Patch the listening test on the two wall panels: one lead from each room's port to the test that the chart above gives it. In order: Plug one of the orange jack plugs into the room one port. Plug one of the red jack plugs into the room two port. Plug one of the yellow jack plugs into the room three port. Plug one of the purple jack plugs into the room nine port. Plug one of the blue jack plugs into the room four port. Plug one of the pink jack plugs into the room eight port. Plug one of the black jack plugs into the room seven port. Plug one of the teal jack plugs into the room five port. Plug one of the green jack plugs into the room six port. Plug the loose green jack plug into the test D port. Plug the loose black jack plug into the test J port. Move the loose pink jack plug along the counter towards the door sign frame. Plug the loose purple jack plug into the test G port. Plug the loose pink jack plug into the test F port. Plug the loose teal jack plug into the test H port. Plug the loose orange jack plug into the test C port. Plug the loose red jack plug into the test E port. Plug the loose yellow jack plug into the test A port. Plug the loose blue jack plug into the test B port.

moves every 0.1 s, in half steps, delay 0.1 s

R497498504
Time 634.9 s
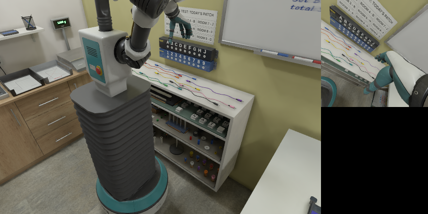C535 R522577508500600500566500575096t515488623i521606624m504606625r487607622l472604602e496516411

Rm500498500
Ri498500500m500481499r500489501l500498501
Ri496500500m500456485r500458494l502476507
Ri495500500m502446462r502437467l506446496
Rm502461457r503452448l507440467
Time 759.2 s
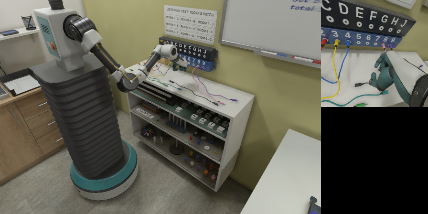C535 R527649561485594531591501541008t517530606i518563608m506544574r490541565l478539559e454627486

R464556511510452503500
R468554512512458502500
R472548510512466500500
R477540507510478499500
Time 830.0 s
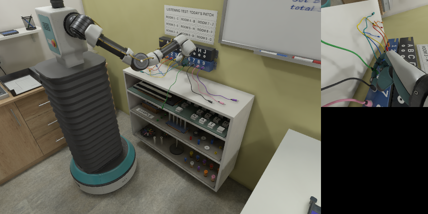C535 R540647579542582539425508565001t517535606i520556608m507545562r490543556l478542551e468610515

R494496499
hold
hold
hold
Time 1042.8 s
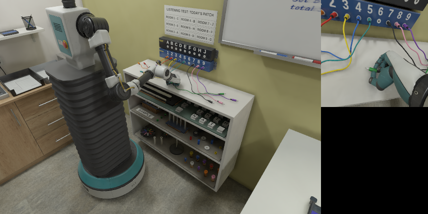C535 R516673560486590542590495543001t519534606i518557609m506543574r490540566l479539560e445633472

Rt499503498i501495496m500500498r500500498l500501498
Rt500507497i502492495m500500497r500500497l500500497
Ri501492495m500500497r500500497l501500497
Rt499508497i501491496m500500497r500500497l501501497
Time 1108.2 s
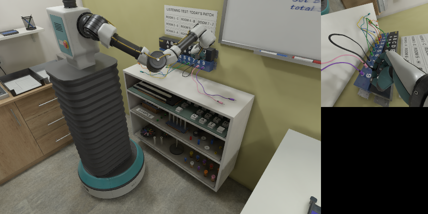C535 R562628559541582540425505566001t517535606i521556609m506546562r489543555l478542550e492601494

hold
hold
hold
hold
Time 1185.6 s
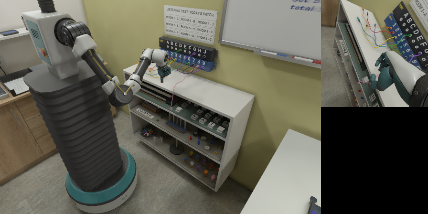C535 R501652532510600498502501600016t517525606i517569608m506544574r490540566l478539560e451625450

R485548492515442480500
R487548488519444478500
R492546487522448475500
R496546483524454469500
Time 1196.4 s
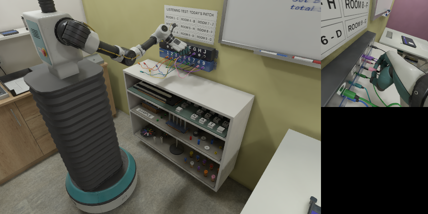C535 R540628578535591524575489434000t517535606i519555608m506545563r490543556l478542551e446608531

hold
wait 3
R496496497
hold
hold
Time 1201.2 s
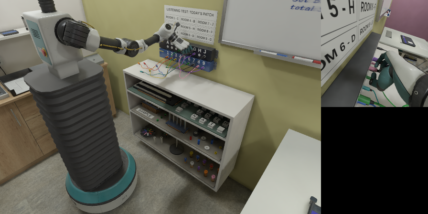C535 R545628584534591523572490431008t517531606i518564607m506543569r490542559l478540554e451596536

R491478491r500500503l500500503
R486464484500498500500r500500502l501500502
R477466475500490502500r500500502
R469476463499482504500m500500501r500500502
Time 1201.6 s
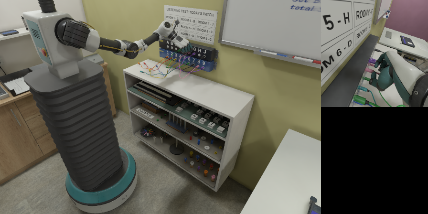C535 R543624582534591523573490433007t517531606i518563607m506543573r490541564l479539558e450599535

R464482453499476504500t501499500i500501500l500500501
R459486446502472502500r500499501
R453492443502468500500r500499501
R448492440502466500500
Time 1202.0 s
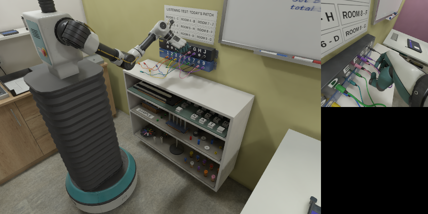C535 R535621572527592530585492448008t518531606i518564607m507543574r490540566l479539560e445613527

R444490436502466500500
R444490438502466500500
R449490447500470498500
R461490462498478498500
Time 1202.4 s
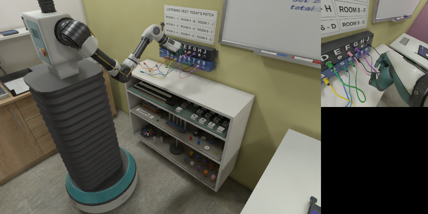C535 R523620559518591537595493471008t518531606i518564607m507543574r490540566l479539560e440626513

R480494483
R494496499500498500500
hold
hold
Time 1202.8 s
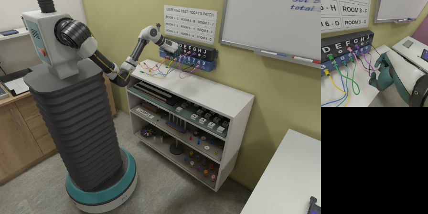C535 R520619555516591537597492478008t518531606i518564607m507543574r490540566l479539560e438630508

hold
hold
B502505500
B507515500
B513526500
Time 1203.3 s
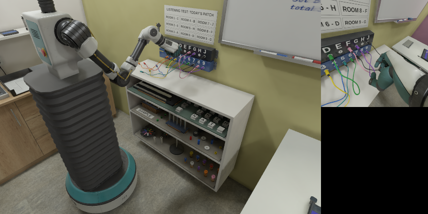C535 R520619555516591538597492477008t518531606i518564607m507543574r490540566l479539560e438630509

B518536500
B523545500
B526552500
B528556500
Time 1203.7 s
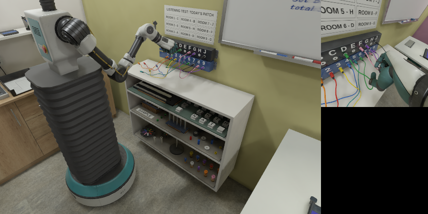C535 R513619571516591538597492477008t518531606i518564607m507543574r490540566l479539560e431630525

B528556500
B528556499
B527553499
B524547500
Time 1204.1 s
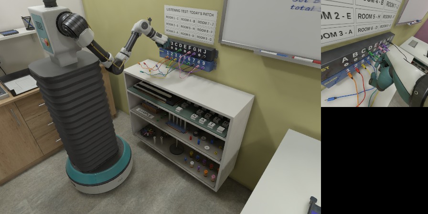C535 R503619597516591537597492477008t518531606i518564607m507543574r490540566l479539560e422630549

B520540500
B515531500
B510521500
B505509500
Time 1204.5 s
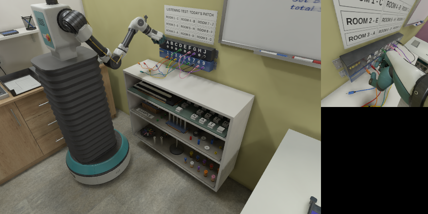C535 R495619616516591537597492477008t518531606i518564607m507543574r490540566l479539560e414630568

hold
hold
hold
hold
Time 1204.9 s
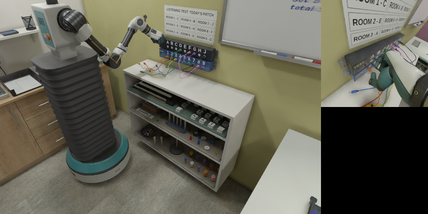C535 R495619617516591538597492477008t518531606i518564607m507543574r490540566l479539560e413630570

hold
hold
hold
hold
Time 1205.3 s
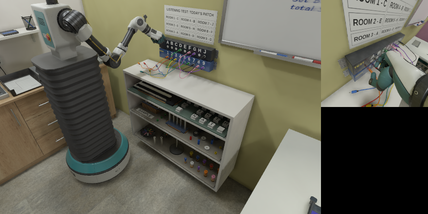C535 R495619618516591537597492477008t518531606i518564607m507543574r490540566l479539560e413630571

R487514494500490500500
R473532490500478500500
R461550487500466502500
R453560488498458502500
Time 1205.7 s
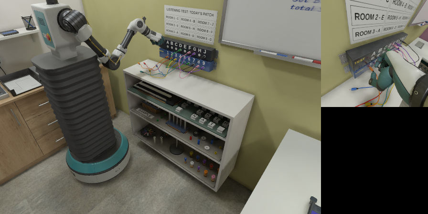C535 R492623617513591539599492485008t518531606i518564607m507543574r490540566l479539560e411632566

R445570488498448502500
R441578490500440502500
R437582489500436502500
R435582487500436502500
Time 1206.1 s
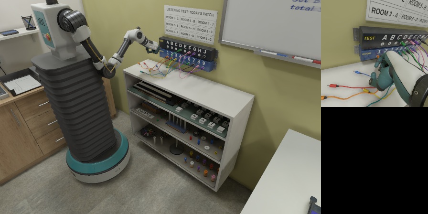C535 R481639615497592539597494522008t518531606i518564607m507543574r490540566l479539560e407639546

R435578485501440504500
R440572484503446505500
R446564482506452503500
R452554481506458503500
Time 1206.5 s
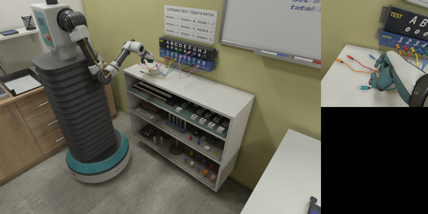C535 R467656611478591534578496562008t518531606i518564607m507543574r490540566l479539560e405639525

R468542485504472503500
R481536489504484503500
R490524497502492502500
R496512501
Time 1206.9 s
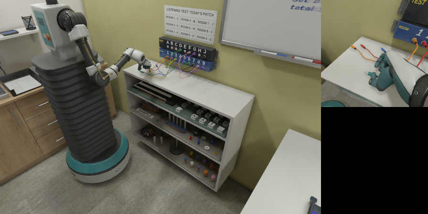C535 R459666607469590531563495578008t518531606i518564607m507543574r490540566l479539560e405636515

R498504502
hold
hold
hold
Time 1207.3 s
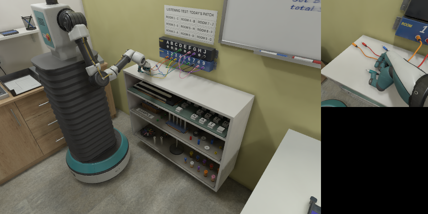C535 R458668607468590531562495579008t518531606i518564607m507543574r490540566l479539560e405636515

hold
R500498502
R501498504
hold
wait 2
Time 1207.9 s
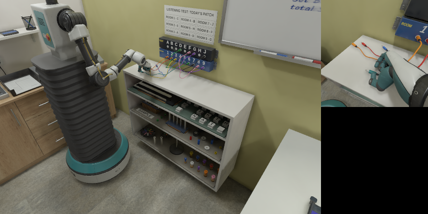C535 R459668607468590531562495579008t518531606i518564607m507543574r490540566l479539560e405636515

R500508502500500498500
R502520502
R502522502
R500516502
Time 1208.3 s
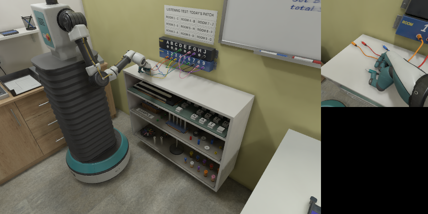C535 R459671607469590531562494579008t518531606i518564607m507543574r490540566l479539560e404637516

R500510502
R500506502
Rt499499501
hold
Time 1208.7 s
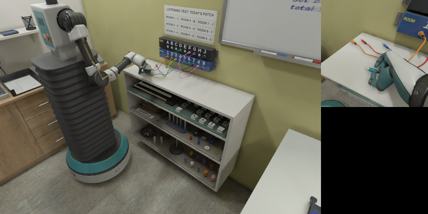C535 R459673607469590531562494579008t519531605i518564607m507543574r490540566l479539560e404637517

Rt498504502i500495501
Rt499504501
Ri501495500
R498506502t499502501i501494500
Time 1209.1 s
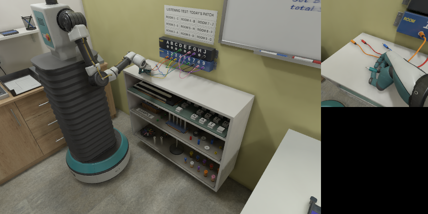C535 R459673608469590531562494579003t519533606i518560608m507543574r490540566l479539560e404637517

Rt499499501i501497500
Rt499501500i500496498m500500499r500500499l500500499
Rt499505498i501492496m500500497r500500497l500500497
Rt500509496i502490494l501500497
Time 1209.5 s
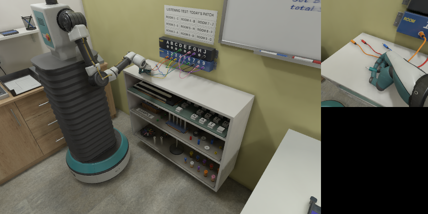C535 R459673608469590531562494579001t519534605i519557608m507543574r490540566l479539559e404637517

R498504500m500500497r500500497
Rm500500497r500500497l501501498
Rm500500497r500500497l501500498
Ri501490495m500500497r500500497l500500498
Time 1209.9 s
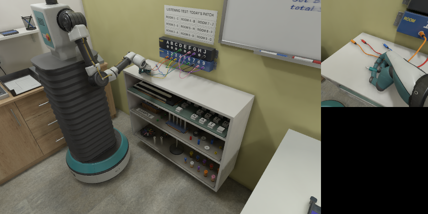C535 R459673608469590531562494579000t519535605i520556608m507543570r490540562l479540556e404637517

Rm500500497r500500497l500500498
R500500500t500511495i501488493m500500497l500500498
R502482498498504500500t501517491i502483488m500500497r500501498l500501498
R507462493500510500500t501519489i503481487m500501498
